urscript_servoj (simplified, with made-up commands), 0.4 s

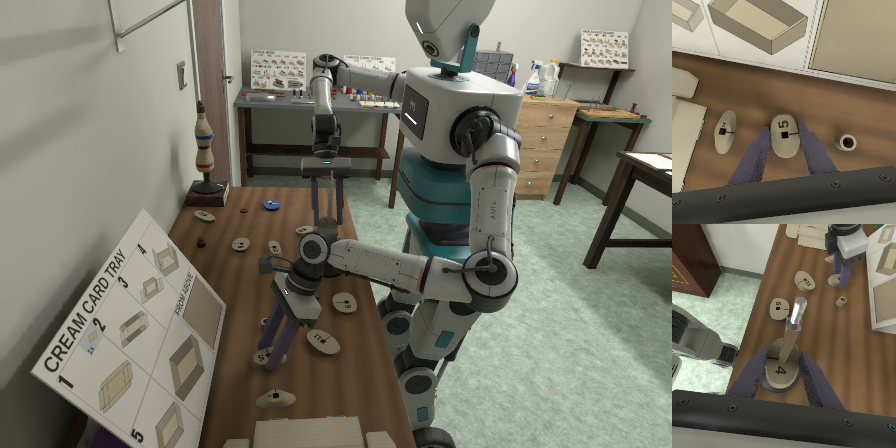R joints 98 27 -111 117 -87 37 -6, 351 64 146, -3 56 -83, 100 5 -1, 51. L joints 23 57 -35 103 -139 75 51, 499 398 19, 37 13 -92, 34 -94 0, 45. Torso joints 402. Base. Camera 472 1015 667, -13 -87 -48, -99 11 7
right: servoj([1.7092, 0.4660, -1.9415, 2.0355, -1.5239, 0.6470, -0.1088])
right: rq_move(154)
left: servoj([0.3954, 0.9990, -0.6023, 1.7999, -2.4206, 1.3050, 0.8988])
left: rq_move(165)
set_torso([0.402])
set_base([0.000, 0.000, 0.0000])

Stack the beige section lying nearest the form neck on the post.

right: servoj([1.6878, 0.4589, -1.9568, 2.0266, -1.5559, 0.6315, -0.1007])
right: rq_move(173)
left: rq_move(186)
set_base([0.000, 0.000, -0.0002])
